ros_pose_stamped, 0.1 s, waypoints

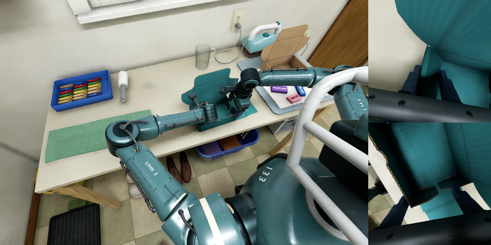R 476 -107 63, 14 0 -99, 98 -11 14, 86. L 509 68 45, 59 -4 -81, 4 -100 7, 37. Base. Camera 74 258 705, 52 -15 -84, -31 -95 -2
right_pose: {position: {x: 0.4764, y: -0.1067, z: 0.0635}, orientation: {x: 0.744, y: 0.665, z: 0.051, w: 0.046}}
right_gripper: {position: 0.0864}
left_pose: {position: {x: 0.5093, y: 0.0683, z: 0.0447}, orientation: {x: 0.950, y: 0.031, z: 0.308, w: 0.029}}
left_gripper: {position: 0.0372}
base: {forward: 0.0000, left: 0.0000, turn_left: 0.000}

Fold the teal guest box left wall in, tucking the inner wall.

right_pose: {position: {x: 0.4742, y: -0.1072, z: 0.0534}, orientation: {x: 0.741, y: 0.669, z: 0.038, w: 0.035}}
right_gripper: {position: 0.0853}
left_pose: {position: {x: 0.5163, y: 0.0703, z: 0.0360}, orientation: {x: 0.936, y: 0.023, z: 0.352, w: -0.004}}
left_gripper: {position: 0.0368}
base: {forward: -0.0001, left: 0.0001, turn_left: 0.000}
